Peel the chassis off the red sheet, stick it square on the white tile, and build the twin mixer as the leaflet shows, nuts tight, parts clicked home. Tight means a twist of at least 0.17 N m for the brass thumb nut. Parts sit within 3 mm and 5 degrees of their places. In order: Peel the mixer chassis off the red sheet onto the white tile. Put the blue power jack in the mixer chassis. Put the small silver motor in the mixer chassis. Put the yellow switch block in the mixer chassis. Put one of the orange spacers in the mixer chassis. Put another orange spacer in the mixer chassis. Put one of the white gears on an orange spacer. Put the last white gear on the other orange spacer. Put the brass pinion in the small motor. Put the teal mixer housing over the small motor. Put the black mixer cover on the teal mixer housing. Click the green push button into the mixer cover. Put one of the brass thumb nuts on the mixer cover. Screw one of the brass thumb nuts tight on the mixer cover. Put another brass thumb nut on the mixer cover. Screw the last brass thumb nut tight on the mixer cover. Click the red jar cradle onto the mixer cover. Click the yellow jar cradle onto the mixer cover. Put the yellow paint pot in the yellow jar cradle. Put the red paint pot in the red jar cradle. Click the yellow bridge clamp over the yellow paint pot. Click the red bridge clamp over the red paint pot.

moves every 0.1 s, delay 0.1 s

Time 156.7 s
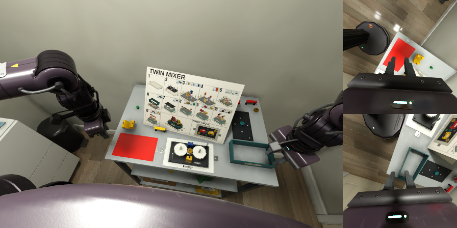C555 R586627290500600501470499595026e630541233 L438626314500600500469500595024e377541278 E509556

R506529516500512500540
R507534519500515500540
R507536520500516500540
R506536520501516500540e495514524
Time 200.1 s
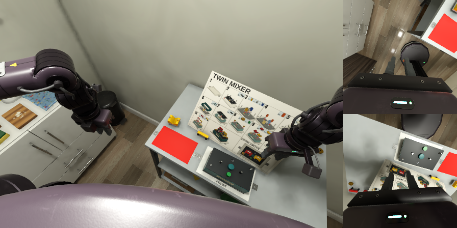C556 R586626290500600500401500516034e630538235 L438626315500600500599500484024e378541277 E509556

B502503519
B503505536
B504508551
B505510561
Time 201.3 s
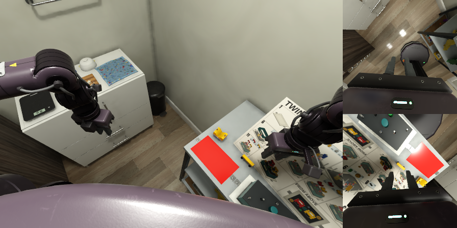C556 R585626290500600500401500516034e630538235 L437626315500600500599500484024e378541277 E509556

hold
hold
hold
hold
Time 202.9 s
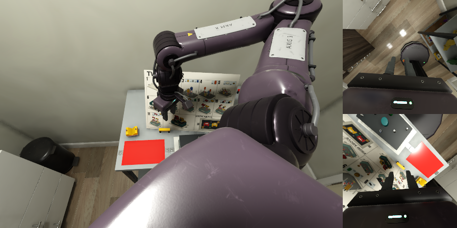C555 R491626335500600500437500422034e562539346 L396626219500600500563500578024e399541148 E449555

hold
hold
hold
hold
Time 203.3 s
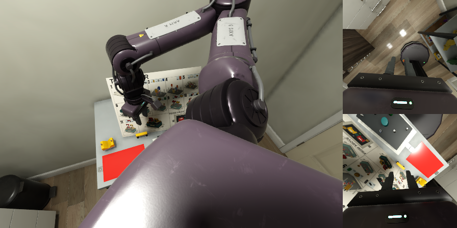C555 R470626331500600500454500411034e537539356 L401626198500600500546500589024e418541130 E437555

hold
hold
R499497503500505500504
R497494507500510500500
R495491511501514500500
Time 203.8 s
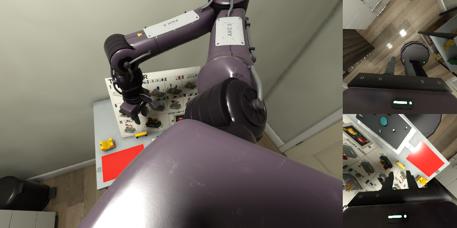C555 R469625332500600500450500413034e536539356 L401626198500600500546500589024e419541129 E437555

R493490513501517500500
R493489514501518500500
R493489514501518500500
R493489514501519500500
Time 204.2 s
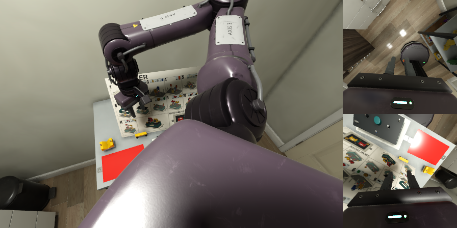C555 R466621338500600501430501429038e535537356 L401626198500600500546500589024e419541129 E437555

R493488514501519500500
R493488514501518500500
R493489514501518500500e494491500
R493489514501519501500e494490499
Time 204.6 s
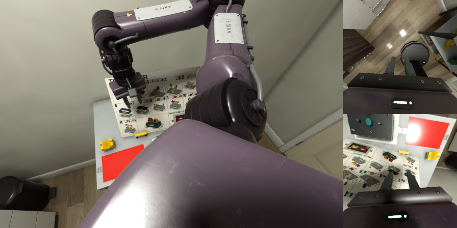C555 R463616345501600502412502452038e533536356 L401626198500600500546500589024e419541129 E437555

R493489515501519501500e492488498
R494489515501518501500e492489498
R494488515501518501500e492490498
R494488515501518501500e493493499
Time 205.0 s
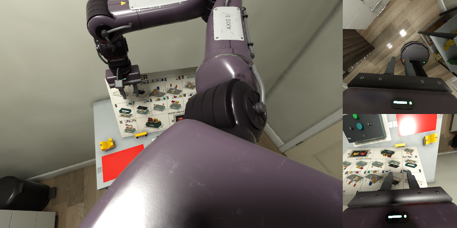C555 R459612352500600504402501479038e531531356 L401626198500600500546500589024e419541129 E437555

R494488515501518502500e494492498
R494489515501519502500e496491498
R495488516501518503500e496493498
R495488517500518503500e497495499
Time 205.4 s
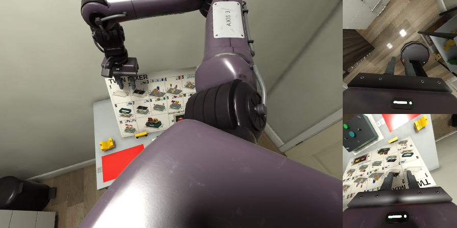C555 R456606359499600505400498508038e530528355 L401626198500600500546500589024e419541129 E437555

R496489517500518503500e496496499
R496490518500518503500e496496499
R496491519499518503500
R496493519498518503500
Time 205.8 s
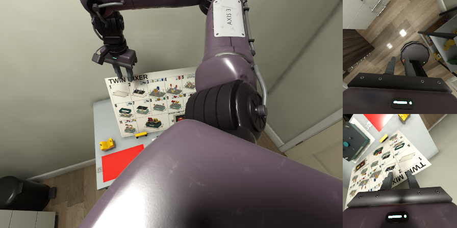C555 R454602367495600505406494535038e530526354 L401626198500600500546500589024e419541129 E437555

R496495520498518503500
R496496521498518503500
R497498521498518502500
R497500520498518502500
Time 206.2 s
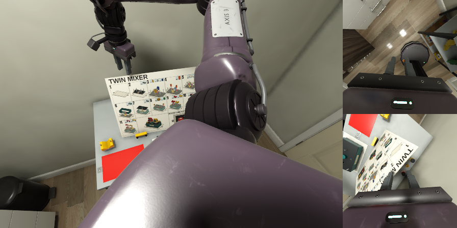C555 R452600376492600503420492560038e528527355 L401626198500600500546500589024e419541129 E437555

R497503519498518502500
R498508517498518501500
R498513515497518501500
R499518512497519501500
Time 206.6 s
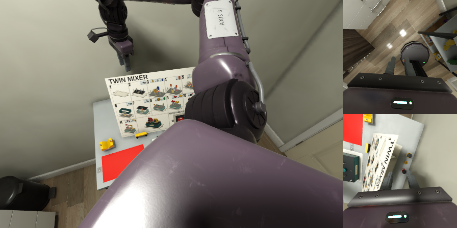C555 R450603385491600502440493580038e525527355 L401626198500600500546500589024e419541129 E437555

R500521510498519500500
R500524508498518500500e489504501
R500526507498518500500e489505501
R501528506498518499500
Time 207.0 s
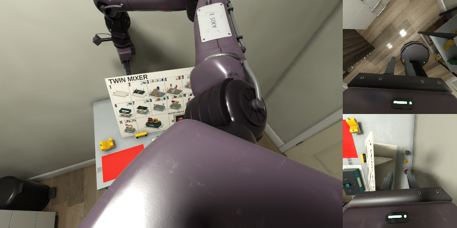C555 R450613390491600500465497594038e521530356 L401626198500600500546500589024e419541129 E437555

R501529506498518499500
R500529505498518499500
R500529505498518500500e488517502
R501529504499519500500e490518502
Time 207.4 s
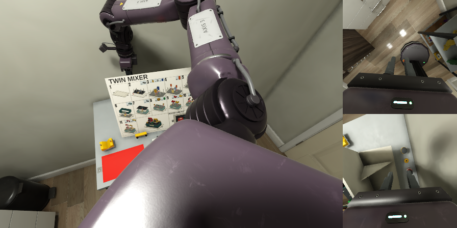C555 R450626393493600498493501600038e517535357 L401626198500600500546500589024e419541129 E437555

R502529504499519499500e489516501
R501529503500518499500e487515500
R500529502500518500500
R500527503501518500500
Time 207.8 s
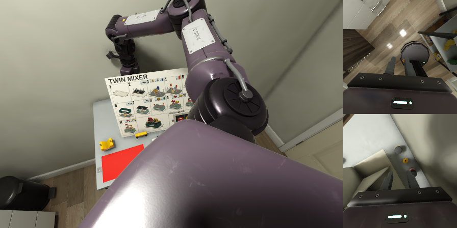C555 R450640395494600499522502598038e513542357 L401626198500600500546500589024e419541129 E437555

R500526503501518500500
R498526504502518501500
R498526506503518502500
R498524507503517502500
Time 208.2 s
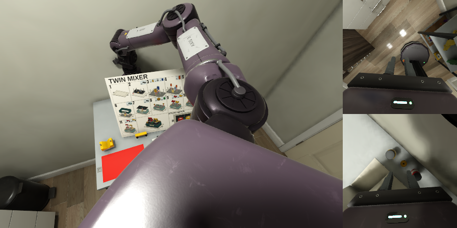C555 R449652397493600503548501588038e510549357 L401626198500600500546500589024e419541129 E437555

R498521507502515502500
R498516506501511501500
R498510504501507501500
R499504502501504501500
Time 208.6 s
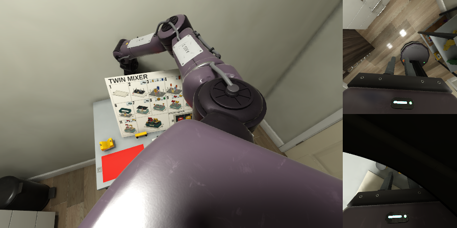C555 R448661400493600506565500576038e506555356 L401626198500600500546500589024e419541129 E437555

hold
hold
R501499499
R501501499
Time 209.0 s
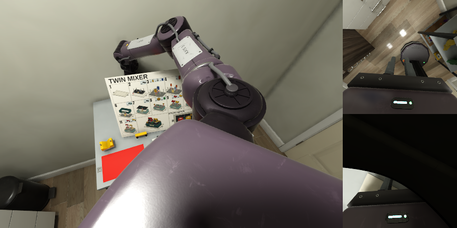C555 R447662401492599507567500575038e506556356 L401626198500600500546500589024e419541129 E437555

R502508500
R503515501
R503515500
R502512499
